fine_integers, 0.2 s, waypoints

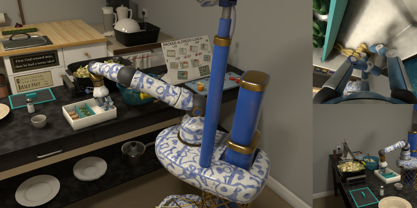R 608 6 858, -21 0 -98, -33 -94 7, 33, tips 0 29 102, 19 11 147, -20 12 147. Base. Camera -338 1042 1690, 44 -75 -50, -85 -52 2
60831,589,85826,30439,-5276,-3275,3316,0,2864,10171,1945,1084,14712,-1970,1154,14655,0,0,0

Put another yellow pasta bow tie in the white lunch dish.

60441,459,89189,30591,-5292,-2863,3312,0,2864,10277,1908,1072,14711,-2034,1123,14724,-3,30,4
